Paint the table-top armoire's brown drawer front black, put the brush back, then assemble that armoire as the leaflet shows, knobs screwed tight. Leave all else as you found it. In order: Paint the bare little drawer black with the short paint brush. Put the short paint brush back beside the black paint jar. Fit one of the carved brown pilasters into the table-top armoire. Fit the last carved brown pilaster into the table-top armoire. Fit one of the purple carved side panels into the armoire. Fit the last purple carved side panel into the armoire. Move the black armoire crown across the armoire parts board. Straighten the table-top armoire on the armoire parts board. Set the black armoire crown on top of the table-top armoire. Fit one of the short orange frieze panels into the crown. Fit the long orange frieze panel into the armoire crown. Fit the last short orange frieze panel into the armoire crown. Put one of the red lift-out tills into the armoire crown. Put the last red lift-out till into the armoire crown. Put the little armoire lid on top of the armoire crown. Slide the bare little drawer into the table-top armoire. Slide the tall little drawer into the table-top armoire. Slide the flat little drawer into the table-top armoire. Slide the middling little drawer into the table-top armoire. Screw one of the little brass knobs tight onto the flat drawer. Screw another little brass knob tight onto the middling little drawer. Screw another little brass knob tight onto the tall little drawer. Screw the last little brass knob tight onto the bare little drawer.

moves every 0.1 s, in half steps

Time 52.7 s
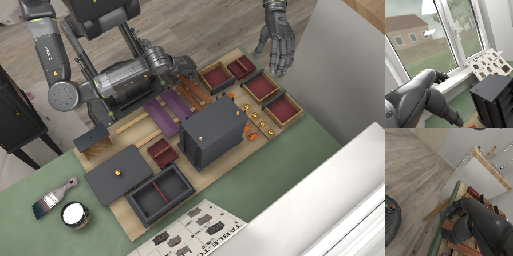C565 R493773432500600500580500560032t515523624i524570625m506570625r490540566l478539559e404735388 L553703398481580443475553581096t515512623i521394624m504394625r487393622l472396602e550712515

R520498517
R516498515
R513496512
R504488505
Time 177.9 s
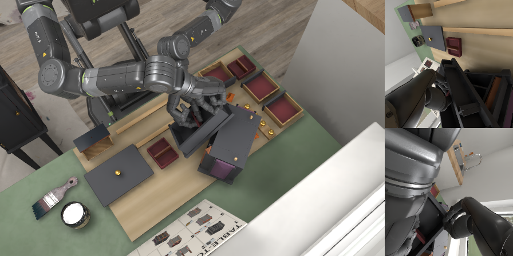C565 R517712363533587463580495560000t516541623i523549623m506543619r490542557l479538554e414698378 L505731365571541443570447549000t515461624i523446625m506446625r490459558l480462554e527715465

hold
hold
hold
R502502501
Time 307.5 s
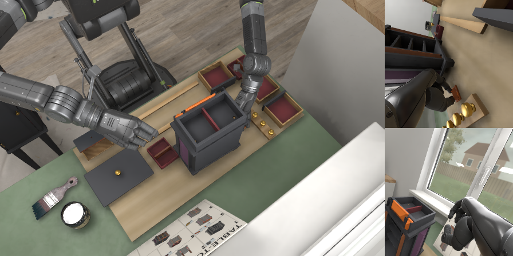C565 R475703340561579501570447453008t517529606i519560607m506544568r490541560l480538555e355680376 L547773381535582454581498558001t514464624i516441626m506456574r490460566l478461559e545708489

L468498546499498502500e518476539
L466498545e516474532
L467498543e513476530
L472500537500500503500e509482524
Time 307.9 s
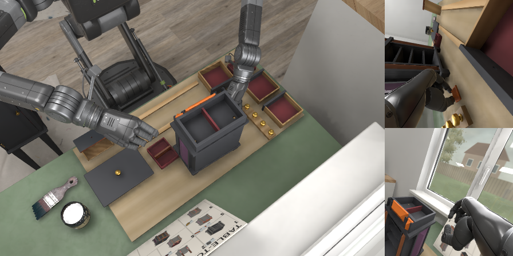C565 R476703340561579501571447453008t517529606i519560607m506544568r490541560l480538555e355680376 L540773390535582454581499559001t514464624i516441626m506456574r490460566l478461559e549703497

L477498530
L482498527499498502500
L484498521t502501501
L490498513
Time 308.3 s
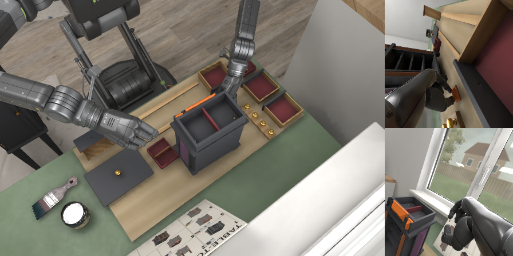C565 R476703340561579501571447453008t517529606i519560607m506544568r490541560l480538555e355680376 L536773396534582454580500560001t514465624i516441626m506456574r490460566l478461559e550699500

hold
Lt502500500
hold
hold
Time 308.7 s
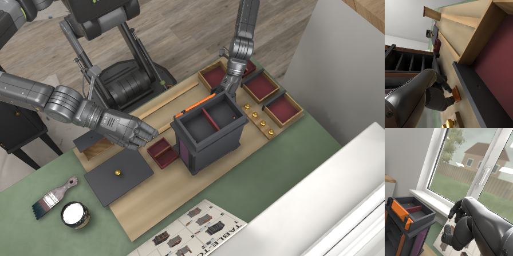C565 R476703340561579501571447453008t517529606i519560607m506544568r490541560l480538555e355680376 L536773396534582454580500560001t514465625i516441626m506456574r490460566l478461559e551699501

L500484500t502505500i499496500
L502470497t502512499i499490500
L504460498502500501500t501517499i500485500
L503462502506502505500t499515500i500485500
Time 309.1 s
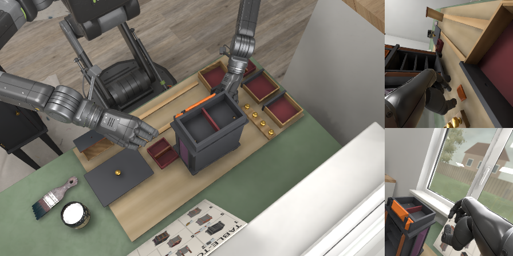C565 R476703340561579501571447453008t517529606i519560607m506544568r490541560l480538555e355680376 L537768396534582454580500560015t516475624i515433626m506456574r490460566l478461559e551697501

L502470507514506511500t499509500
L503478510524510518500
L500486510532512524500
L500488507538514526500e486502449
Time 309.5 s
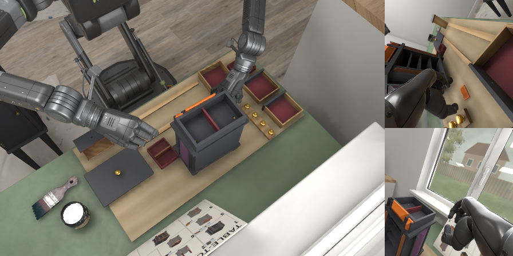C565 R476703340561579501571447453008t517529606i519560607m506544568r490541560l480538555e355680376 L537764398521592466583501555029t516483624i515423626m506456574r490460566l478461559e550698499

L499496504538514523500e481500438
L501500498531514519500
L501508498523510512500
L501508498515506506500
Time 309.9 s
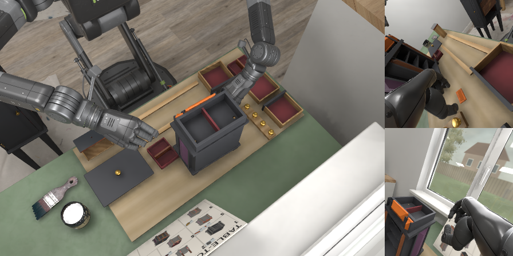C565 R476703340561579501571447453008t517529606i519560607m506544568r490541560l480538555e355680376 L536765398506599487588501547029t515484624i515423626m506456574r490460566l478461559e546699487

L500506500509502502500
hold
L500498503500500500500
hold
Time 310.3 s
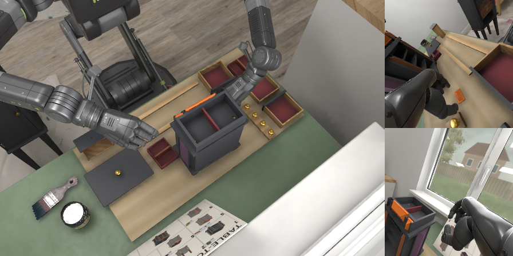C565 R475703340561579501571447453008t517529606i519560607m506544568r490541560l480538555e355680376 L536766398505599491589500546029t515484624i515423626m506456574r490460566l478461559e545700484

hold
Li500499500
Lt499506501i499491501
Lt499517501i499482500
